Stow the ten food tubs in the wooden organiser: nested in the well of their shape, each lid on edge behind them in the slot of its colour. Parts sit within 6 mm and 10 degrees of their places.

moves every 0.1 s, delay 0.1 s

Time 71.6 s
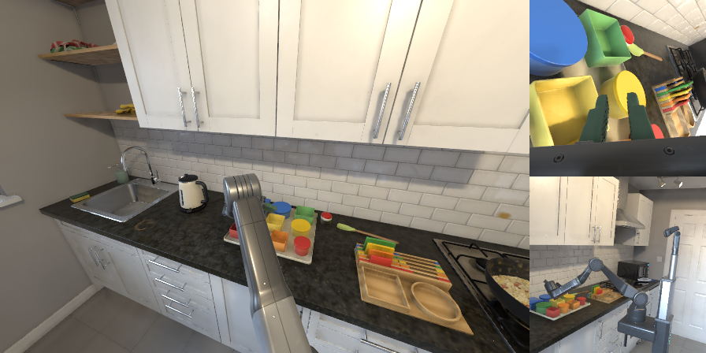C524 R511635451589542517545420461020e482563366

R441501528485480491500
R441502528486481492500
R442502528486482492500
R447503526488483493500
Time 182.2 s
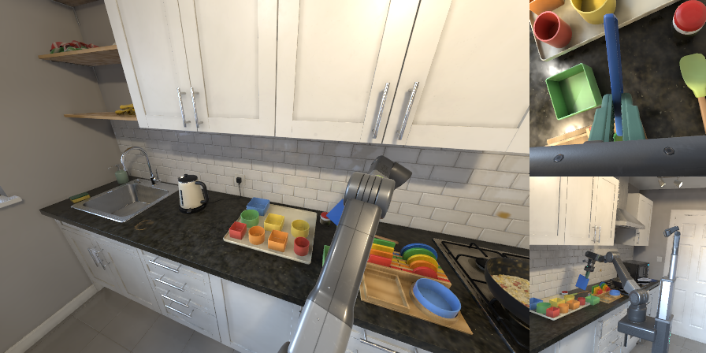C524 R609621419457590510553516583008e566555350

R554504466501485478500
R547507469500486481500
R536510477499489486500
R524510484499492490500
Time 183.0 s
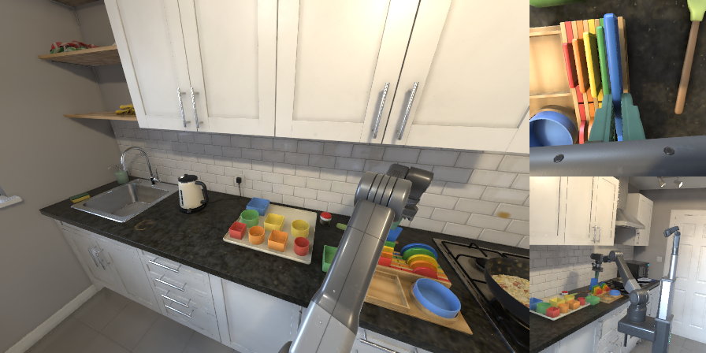C524 R635626402488599504533501595008e570552344

hold
hold
hold
R498498500
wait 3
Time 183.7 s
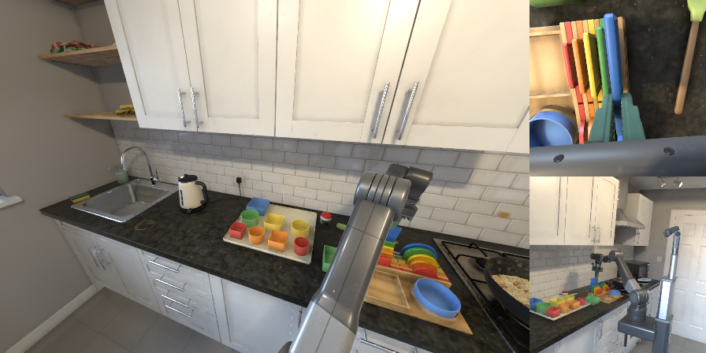C524 R635626403488599503533501595008e569552344

R498500499499500500500
R497502499498500500500
R497504500498499499500
R498505500
R498505500
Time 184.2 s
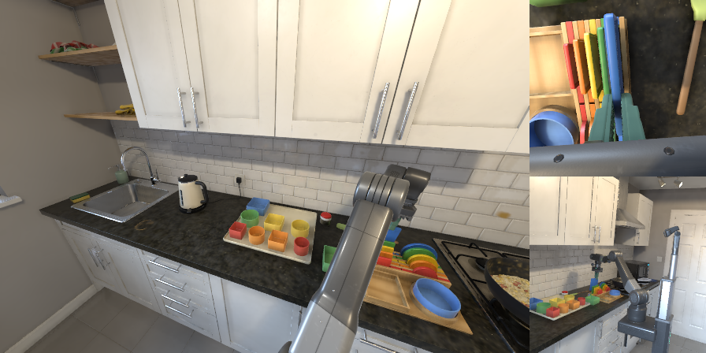C524 R635627403489599501532502595008e569553345

R499505499
R499505499
R499505499
R498504499
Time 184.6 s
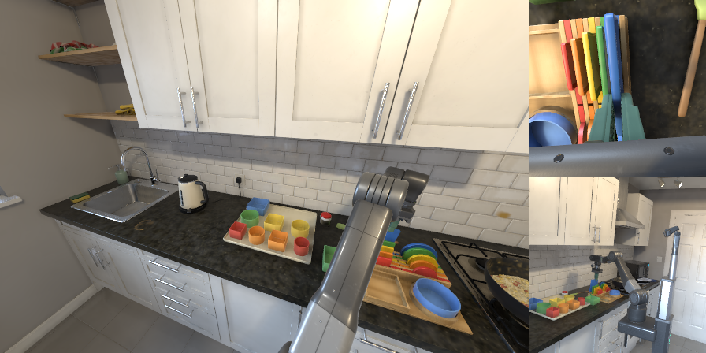C524 R635630403489599501532503595008e570553345

R499504499
R501504499
R503503498
R503502497
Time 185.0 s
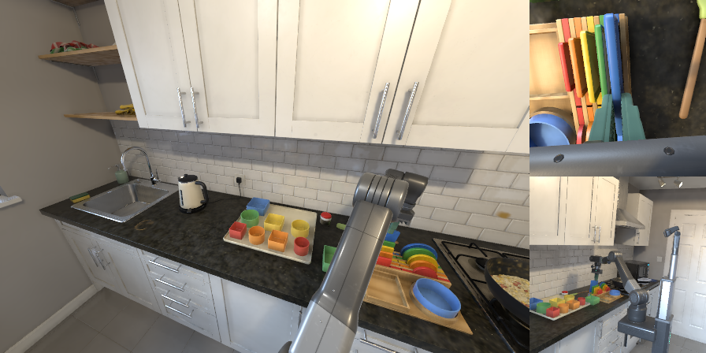C524 R635632403489599501532503595008e570554345

R503502497
R503502498
R502503498
R500504499499500499500
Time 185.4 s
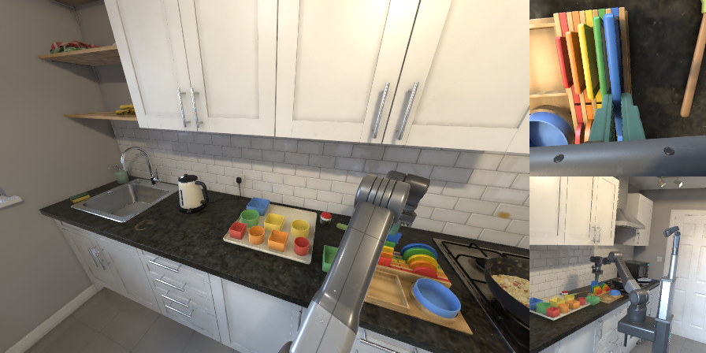C524 R637634402489599501532503595008e571555345

R498504499499500497500
R497503500499500495500
R496502500498500495500
R496502500498500495500
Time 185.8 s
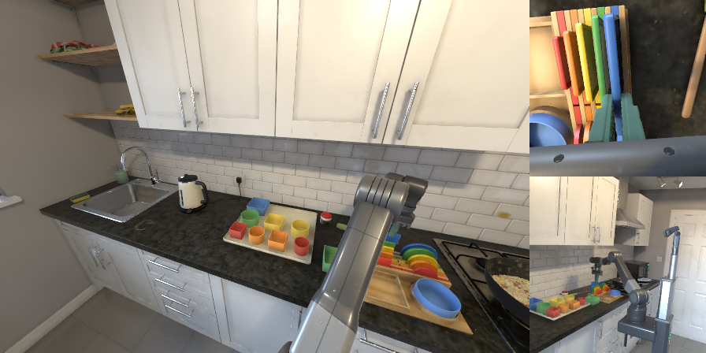C524 R636636402491600500532502595008e571555346

R496503500498500495500
R497503500499500495500
R497504500499500496500
R497504500
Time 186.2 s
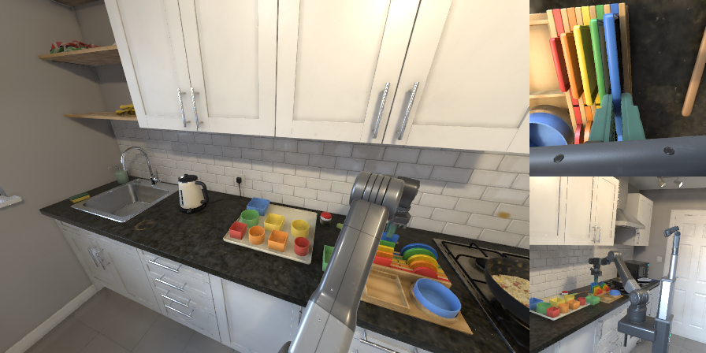C524 R635637402497600498532503595008e568553346

R497504500499500498500
R498504500
R498505500
R498505499
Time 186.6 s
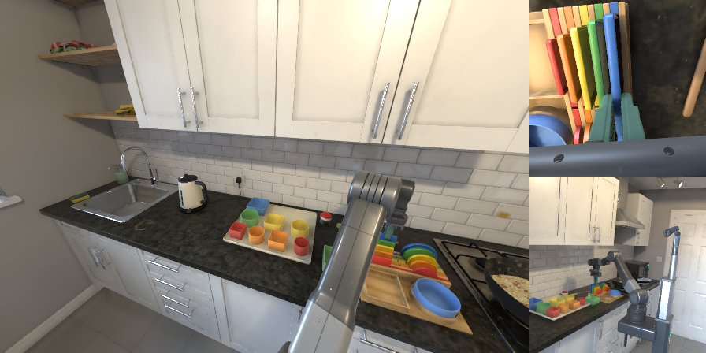C524 R634639403500600497532503595008e567553347

R498505499
R498505499
R498505499
R499506499
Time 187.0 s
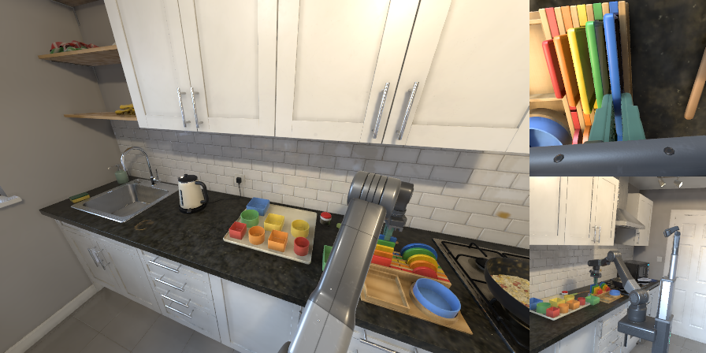C524 R634641403500600497532503595008e567553347

R499499500
hold
hold
hold
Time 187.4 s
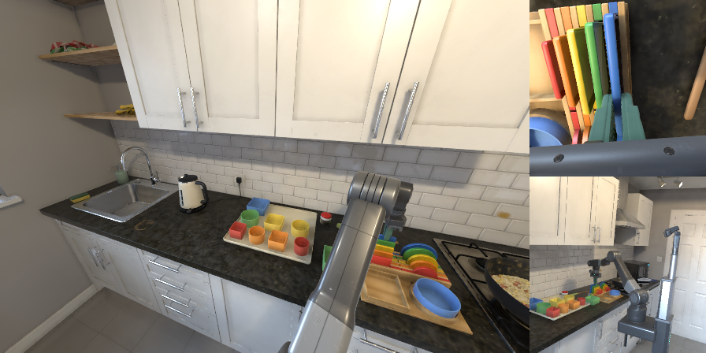C524 R634641403500600497532503595008e567553347

hold
hold
hold
hold
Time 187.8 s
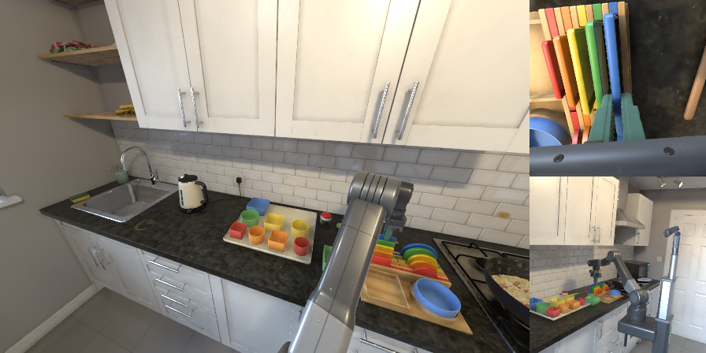C524 R634641403500600497532503595008e567553347

R499499499500500500510
R499499499500500500508
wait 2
R498498499
R498493499
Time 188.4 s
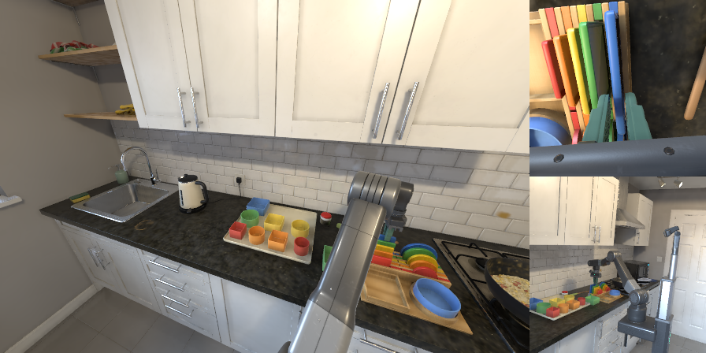C524 R634641403500600497532503595016e567553347

R498486499
R499481499
R499481499
R499488499
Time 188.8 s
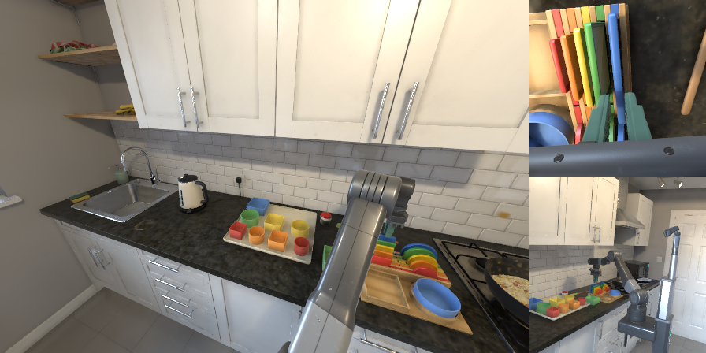C524 R634636403500600497532503595016e566552346

hold
hold
R491495503500502500540
R482491508501505500540
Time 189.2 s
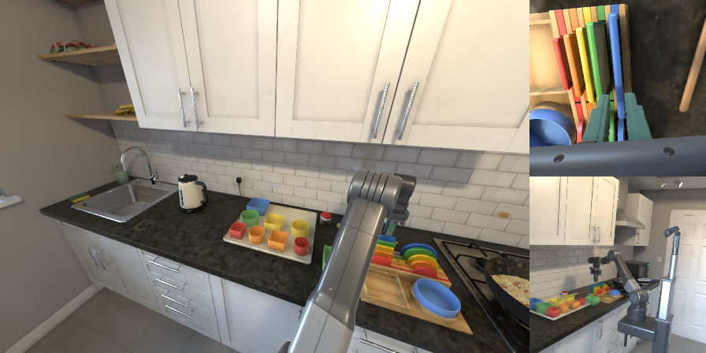C524 R634634403500600497532503595016e566551346

R470492515502508501540
R461496520503511501540
R451498526503513501537
R444500530504515502500
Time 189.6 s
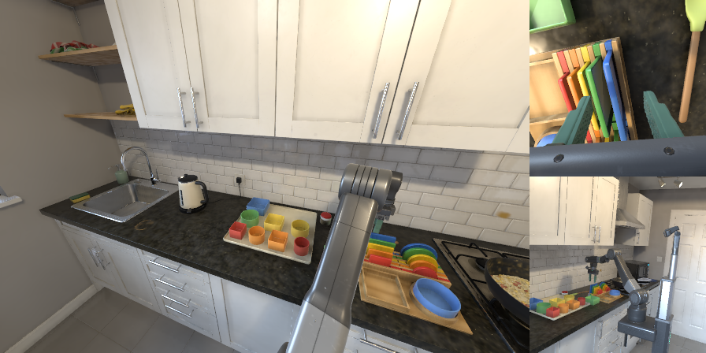C524 R621632410499600500545500589056e560548346

R442501532504516502500
R442502532504517502500
R441502532505518502500
R441502531505518502500
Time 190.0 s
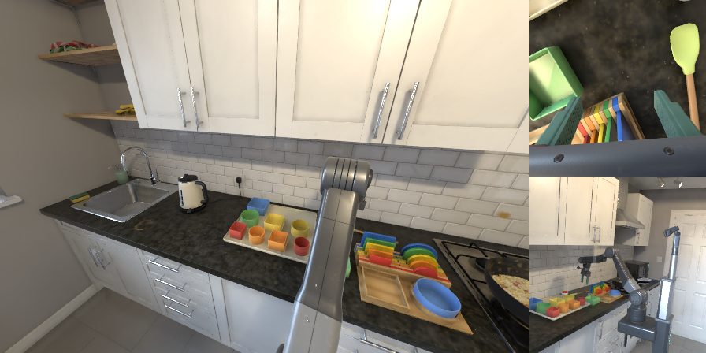C524 R597632424497600506565497576078e548544349

R442502532505518502500
R442502532505518502500
R442502532505519502500
R442502532505519502500
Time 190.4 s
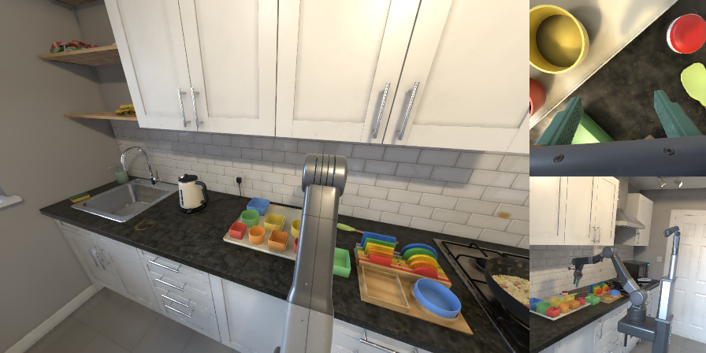C524 R572634438498599514583494555078e536542352

R443502532505519502500
R443502532505518502500
R443502532505518502500
R443502532505519502500
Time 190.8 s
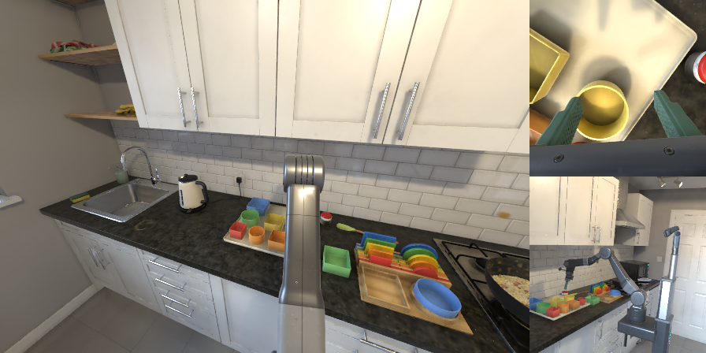C524 R548635452500598521595493530078e524544356

R444501531505518502500
R444501531505518503500
R444502532505518503500
R444502532505517502500
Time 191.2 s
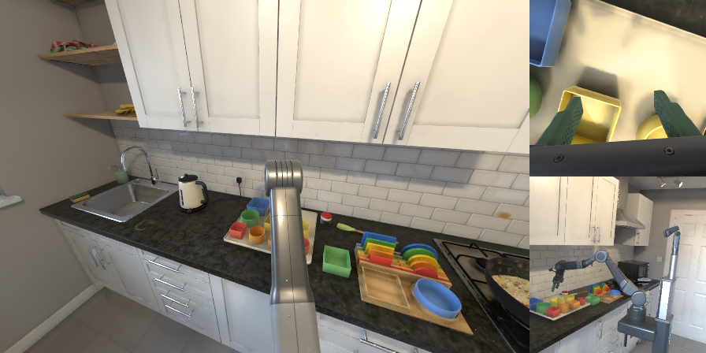C524 R524636466504596526600495503078e512549362

R444502532504516502500
R445502530504516502500
R450503528504515502500
R458504525504512501500
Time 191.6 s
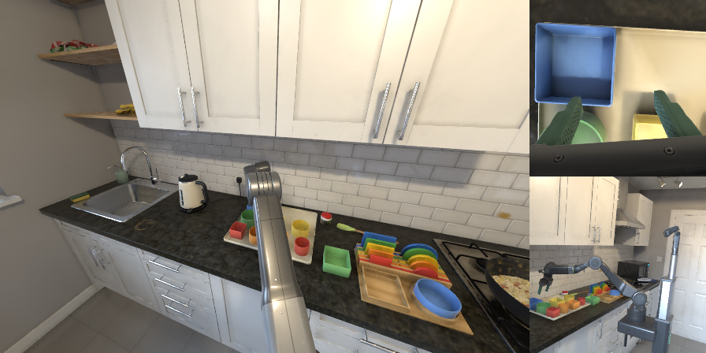C524 R500637480509595530598498478078e499561370

R470505519503509501500
R481506512502506501500
R492503505
hold
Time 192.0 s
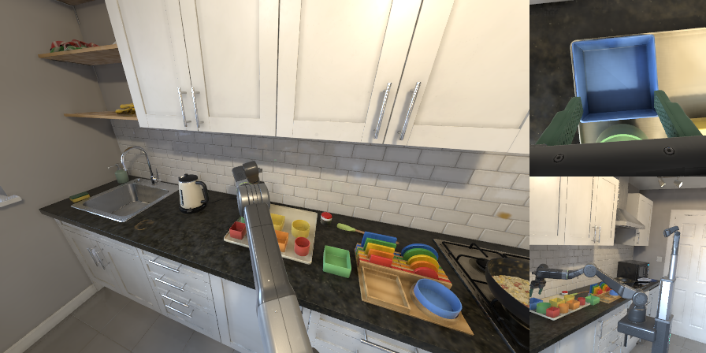C524 R488640487512594532594499466078e491575376

R501499499
hold
hold
hold
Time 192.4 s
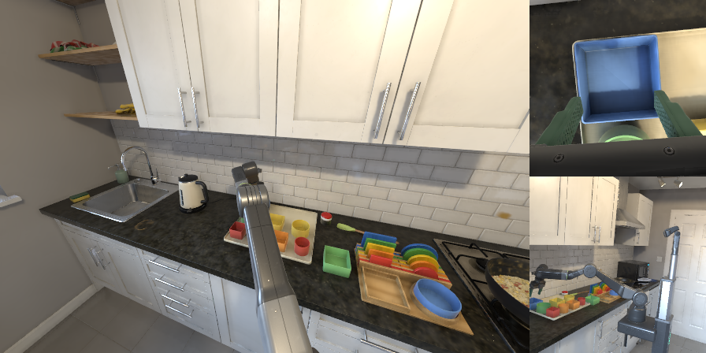C524 R488640487512594532594500467078e490576377

hold
R502498498
R503498498
hold
hold
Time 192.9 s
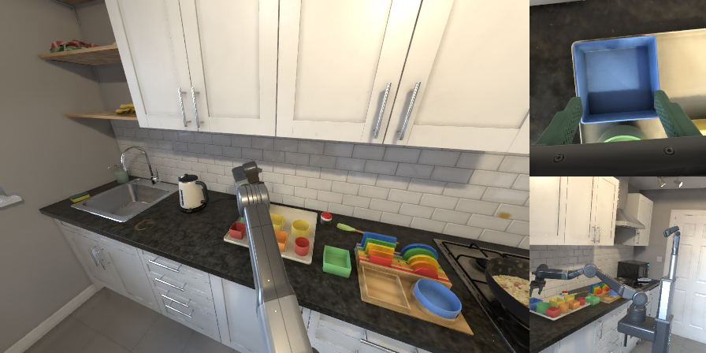C524 R489640487512594532594500467078e490576377

hold
R503510505
R505522510
R506531512500499500500
R504529509
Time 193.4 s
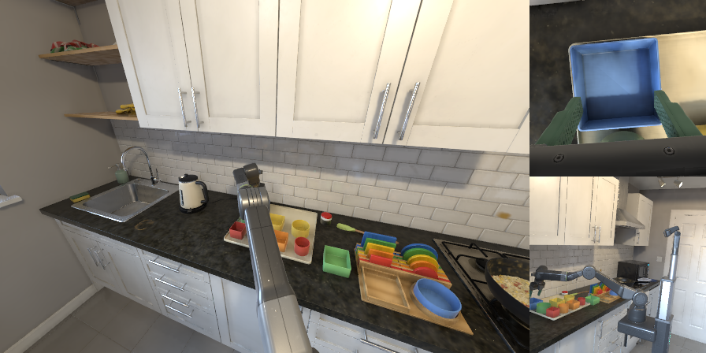C524 R490645490512594532594500467078e491581379

R503526505
R502520501
R501510499
hold
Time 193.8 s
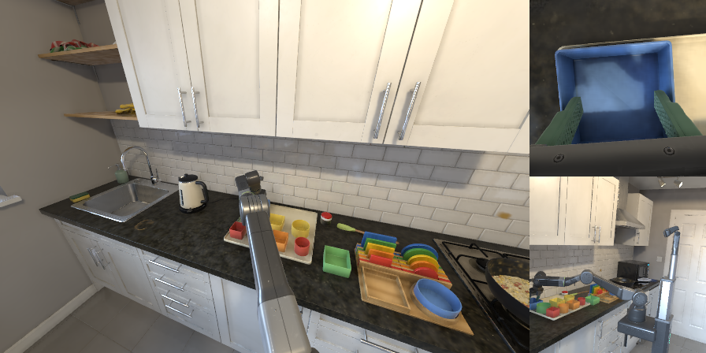C524 R491656493511594532595500467078e491589382

hold
hold
R501499499500500500517
hold
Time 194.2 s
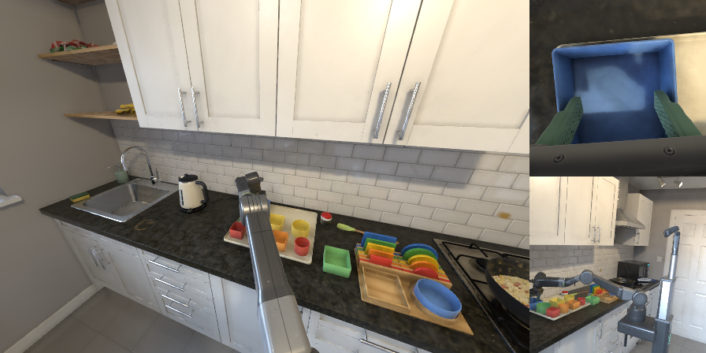C524 R490657493511594532595500467078e491589382

hold
R501499498
hold
hold
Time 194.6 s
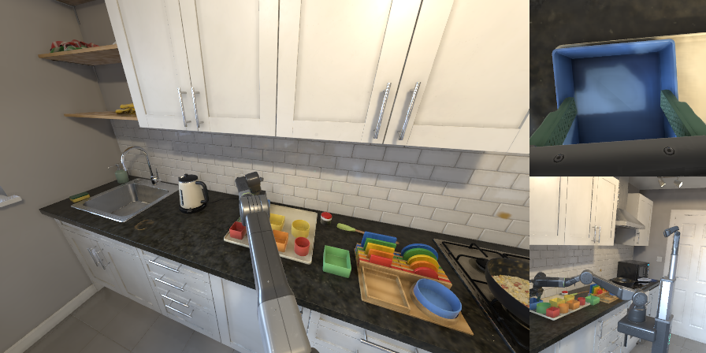C524 R491657493512594532595500467092e491590382

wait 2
R501490498
R501479498
R503467497
R507462493
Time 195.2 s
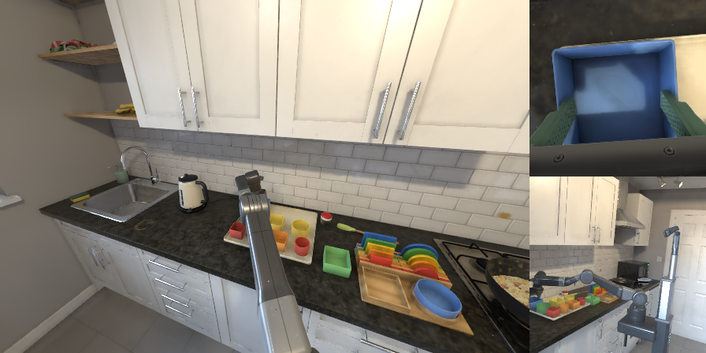C524 R491653493512594532595499467092e491588382

R515459484
R523462475
R529469467
R531478463
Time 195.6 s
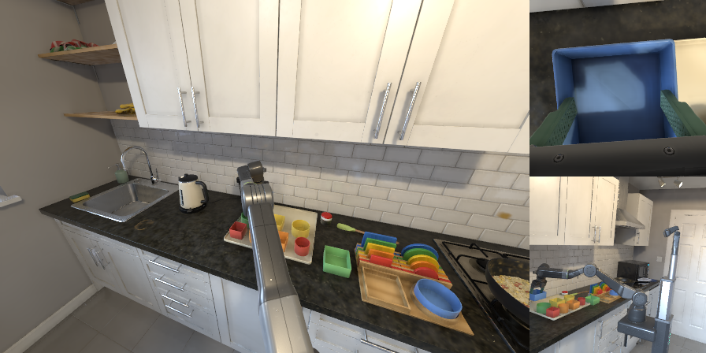C524 R496638487511594532595500468092e495573376

R535484458
R538487454
R540490450
R540493448
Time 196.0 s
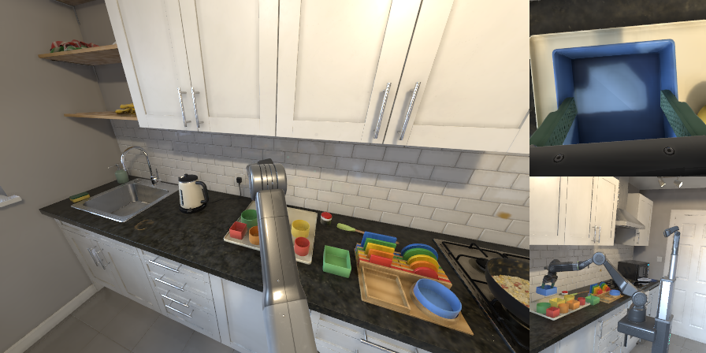C524 R511631470511594533595500468092e503550362

R541495447
R541496447
R541497448
R541497448
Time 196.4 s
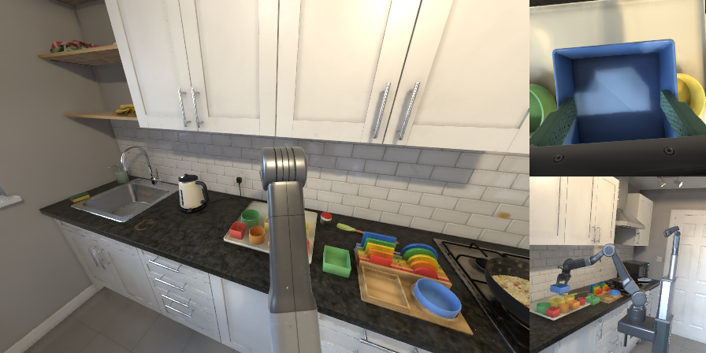C524 R528629449511594533595500468092e511535346

R542498448
R542499448
R542499449
R542500449
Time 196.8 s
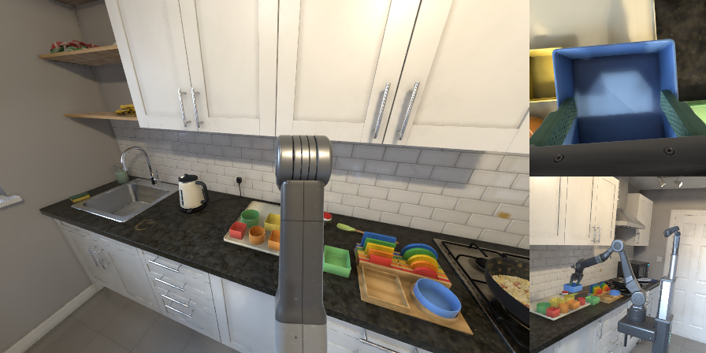C524 R545628427511594533595500468092e518526331

R543501449
R544502450
R544502451
R545503452
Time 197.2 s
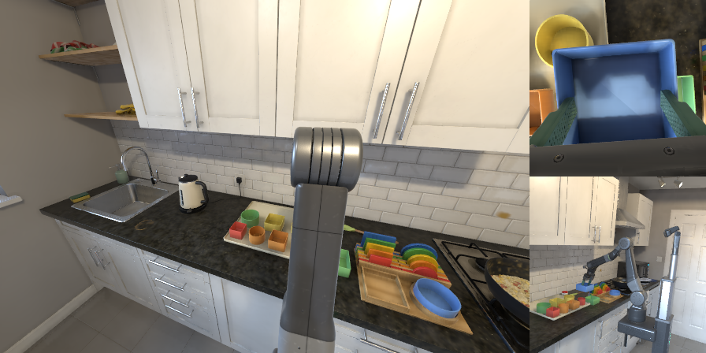C524 R564629406511594533595500468092e524521318

R546504453500501499500
R547506455
R548509457
R549512459
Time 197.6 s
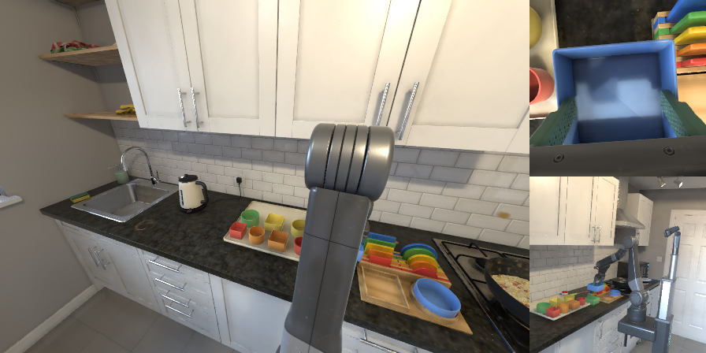C524 R583631386511594533594500467092e529519310

R550517462
R549522466
R543529474
R534533482
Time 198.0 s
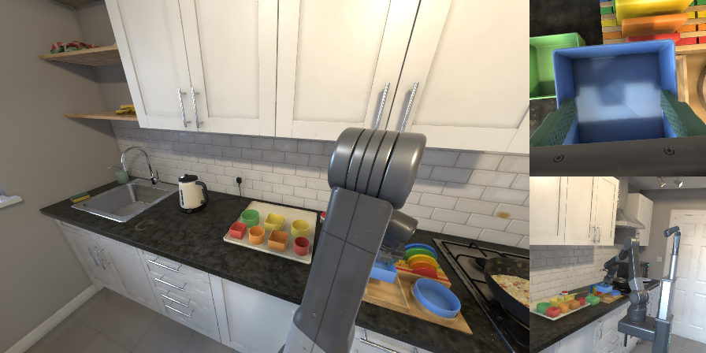C524 R604638370511594533594500467092e540521311

R521531491
R509526496
R502515498
hold
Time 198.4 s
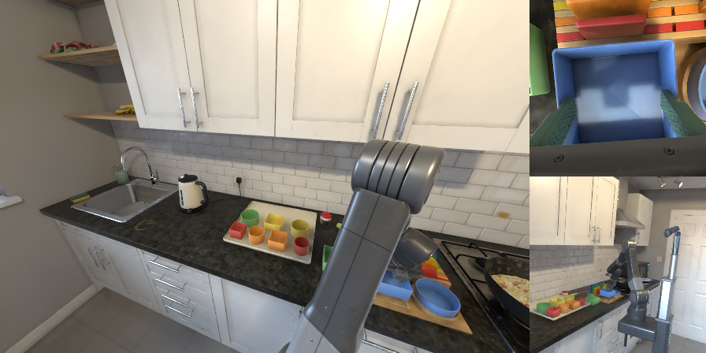C524 R614651365511594533594500467092e552527316

hold
hold
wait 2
R498499500
R497499501
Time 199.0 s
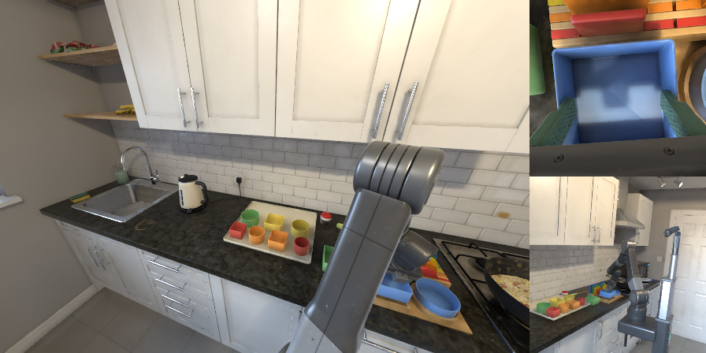C524 R614653365511594533594500467092e553527317

hold
R498499500
hold
hold
R499500499
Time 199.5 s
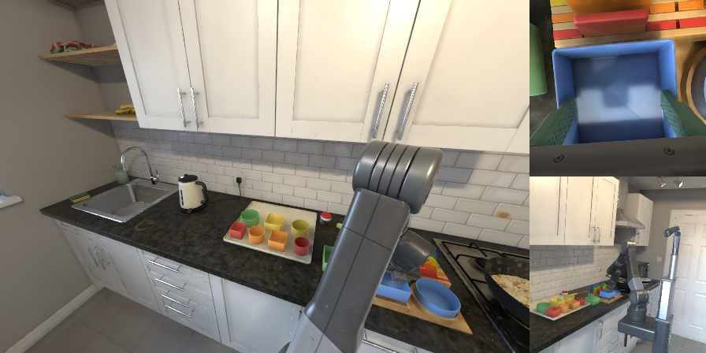C524 R614653365511594533594500467092e552527317

R499502499
R500504500
R500505500
R500505500
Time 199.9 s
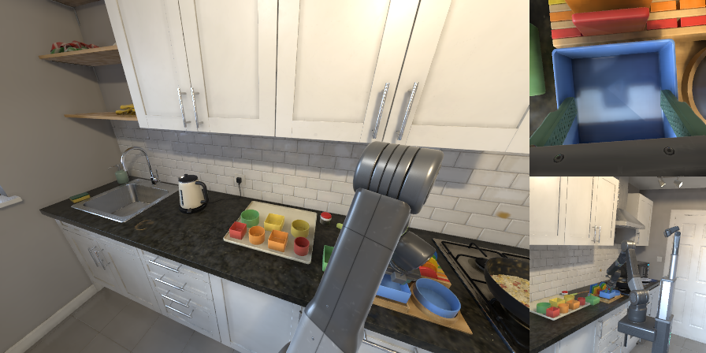C524 R614654365511594533594500467092e553528318

R499505499
R499504499
R498504499
R498505500
